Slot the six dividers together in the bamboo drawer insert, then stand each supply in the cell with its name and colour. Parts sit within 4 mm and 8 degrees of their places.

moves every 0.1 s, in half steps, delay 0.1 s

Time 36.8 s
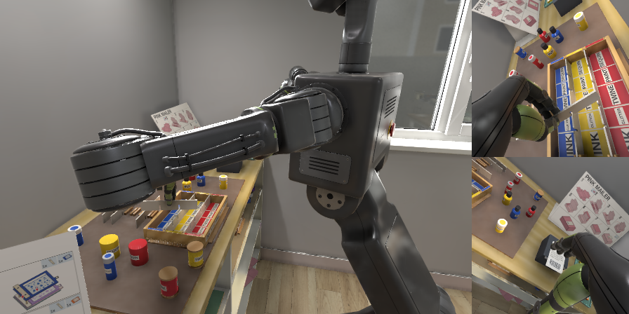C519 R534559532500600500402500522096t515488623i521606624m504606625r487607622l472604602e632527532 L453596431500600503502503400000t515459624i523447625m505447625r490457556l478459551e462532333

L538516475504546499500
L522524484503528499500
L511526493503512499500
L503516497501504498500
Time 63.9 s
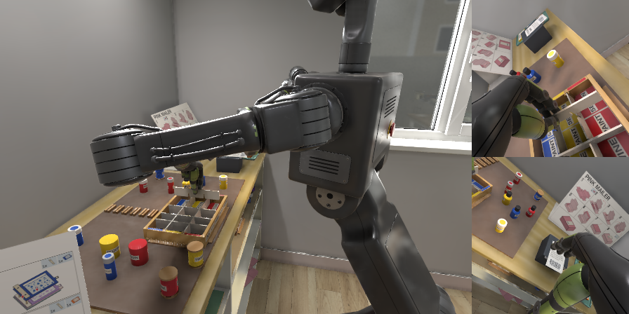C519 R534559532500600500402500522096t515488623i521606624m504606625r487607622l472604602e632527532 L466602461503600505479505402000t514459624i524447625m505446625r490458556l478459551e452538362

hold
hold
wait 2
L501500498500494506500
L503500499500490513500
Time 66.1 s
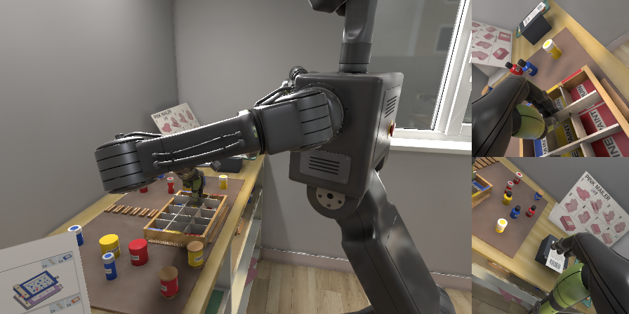C519 R534559532500600500402500522096t515488623i521606624m504606625r487607622l472604602e632527532 L466609461499600505486505401000t514459624i523447626m505446625r490457555l478458551e453541363

L501512498
L499510497
L499510497500500500500
L501510498
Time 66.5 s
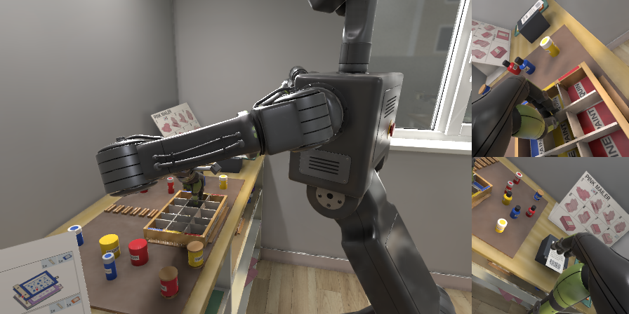C519 R534559532500600500402500522096t515488623i521606624m504606625r487607622l472604602e632527532 L466612461499600505486505401000t514459624i523447626m505446625r490457555l478458551e453542364

L501510498
hold
hold
hold
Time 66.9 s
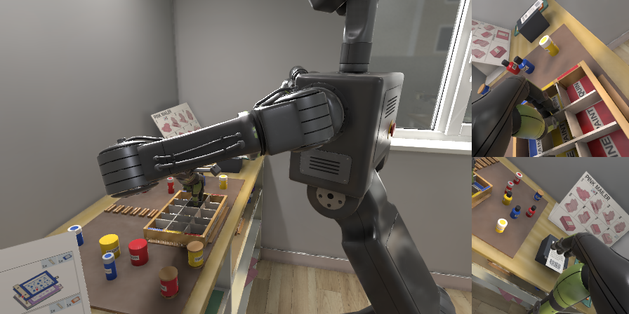C519 R535559532500600500402500522096t515488623i521606624m504606625r487607622l472604602e632527532 L466613461499600505486505401000t514459624i523447625m505446625r490457555l478458551e453543364

L499504496498500499500t502490497i499506498m500504498
L499502496t500499500i500499500m500501500
L501498498t500502500i500498500m500498500
L501494496t500504500i500496500m500496500
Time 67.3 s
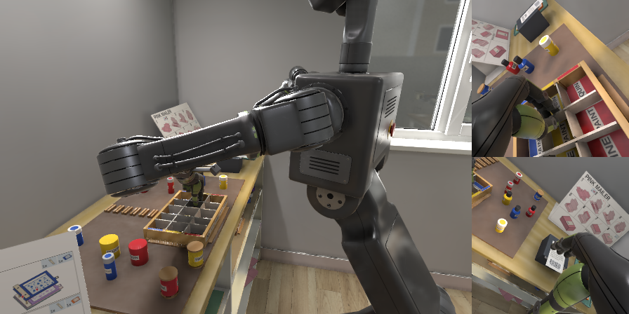C519 R534559532500600500402500522096t515488623i521606624m504606625r487607622l472604602e632528532 L466612461499600504486504401000t514460625i523446626m505445625r490457555l478458551e453543364

L501484496t500507500i500494500m500493500r500501502l500501501
L500470500t501502500i500498500m500498500e496480501
L496456511t501511500i500489500m500489500r500502506l501502505
L490446524498502499500m501492500l501501503
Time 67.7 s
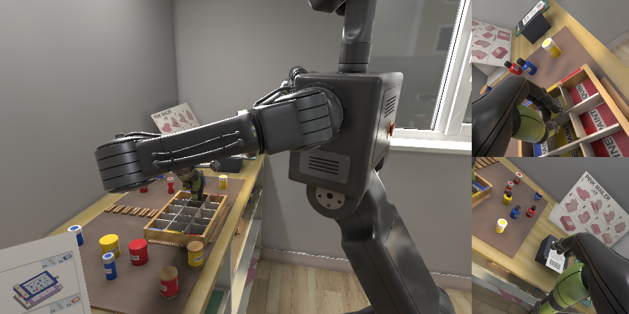C519 R534559532500600500402500522096t515488623i521606624m504606625r487607622l472604602e632527532 L466607462499600504486504401012t514466625i523440626m505439625r490459558l478459552e452539364

L480450548498504499500i501492500l501501506
L472460571496504499500r500500502
L468472582497504497500r500500502l500501504
L465478585496504499500r500500502l500500502
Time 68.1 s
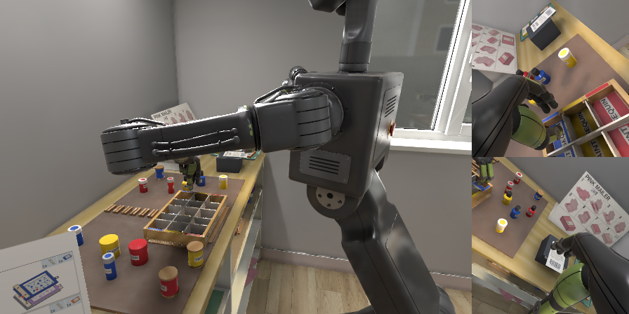C519 R534559532500600500402500522096t515488623i521606624m504606625r487607622l472604602e632527532 L460599476500600502483502401027t515474624i524432626m506432625r490460563l479461558e451536378

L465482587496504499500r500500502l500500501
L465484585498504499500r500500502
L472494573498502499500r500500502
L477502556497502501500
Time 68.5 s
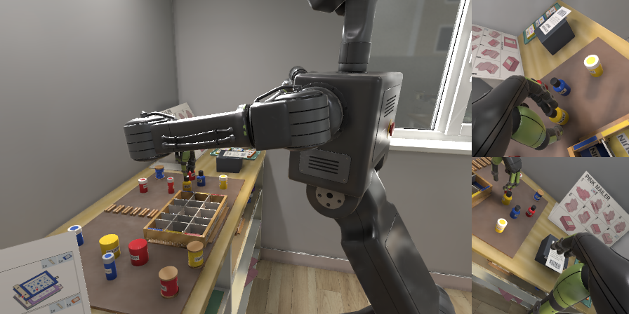C519 R534559532500600500402500522096t515488623i521606624m504606625r487607622l472604602e632527532 L453596494502600499480499402028t515474624i524432626m506432625r490460565l478461559e455537398

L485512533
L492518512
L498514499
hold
